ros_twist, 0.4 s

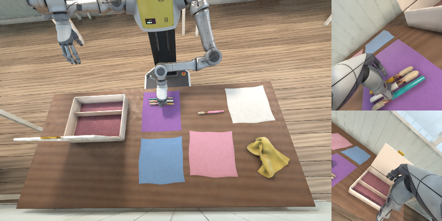R 497 -383 415, 0 0 -100, 100 0 0, 104, tips 9 -10 133, 25 112 135, 7 113 135, -11 113 131. L 600 -4 23, 0 0 -100, -100 1 0, 11, tips 17 -32 123, 18 -70 124, 7 -47 80, -11 -43 71. Base. Camera 1143 103 999, -44 -7 -89, 1 100 -9

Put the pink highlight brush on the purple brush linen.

right_twist: {linear: {x: 0.000, y: 0.000, z: 0.000}, angular: {x: 0.00, y: 0.00, z: 0.00}}
right_gripper: {position: 0.104}
right_thumb: {thumb_x: 0.000, thumb_y: 0.000, thumb_z: 0.000}
right_index: {index_x: 0.000, index_y: 0.000, index_z: 0.000}
right_middle: {middle_x: 0.000, middle_y: 0.000, middle_z: 0.000}
right_ring: {ring_x: 0.000, ring_y: 0.000, ring_z: 0.000}
left_twist: {linear: {x: 0.013, y: 0.068, z: 0.057}, angular: {x: 0.00, y: 0.00, z: 0.02}}
left_gripper: {position: 0.013}
left_thumb: {thumb_x: 0.000, thumb_y: 0.006, thumb_z: 0.000}
left_index: {index_x: 0.000, index_y: -0.006, index_z: 0.000}
left_middle: {middle_x: 0.000, middle_y: 0.000, middle_z: 0.000}
left_ring: {ring_x: 0.000, ring_y: 0.000, ring_z: 0.000}
cmd_vel: {linear: {x: 0.000, y: 0.000}, angular: {z: 0.000}}
